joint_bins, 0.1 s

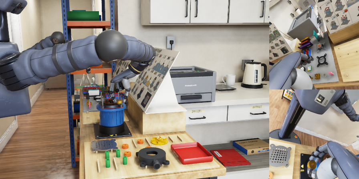R joints 112 48 -115 92 144 -85 -97, 454 -203 183, -3 3 -100, -67 74 4, 19, tips 15 30 124, 24 63 126, 6 64 125, -10 43 56, -22 41 51. L joints 65 71 -40 126 70 -91 47, 471 304 240, 0 0 -100, -100 0 0, 96, tips 15 12 123, 21 -106 124, 4 -106 125, -13 -107 122, -28 -104 102. Torso joints 634. Base. Camera -62 -1149 446, 52 83 -20, 85 -53 -1

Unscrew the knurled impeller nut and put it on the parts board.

124 143 122 142 117 158 155 11 128 128 128 128 128 128 128 128 128 128 128 128 128 128 128 128 128 128 128 128 128 128 255 128 128 128 128 128 128 128 128 128 128 128 128 128 128 128 128 128 128 128
